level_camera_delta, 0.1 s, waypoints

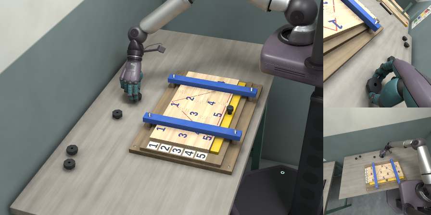R -123 1136 1654, 0 100 0, -24 0 -97, 30, tips 15 25 124, 24 71 126, 6 69 125, -10 40 63, -22 39 57. Base. Camera 1148, -1 59 81, 100 2 0

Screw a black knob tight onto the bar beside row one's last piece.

R500482500500500500486t502521494i499487497m499489496r500500497l501500498 B500500500
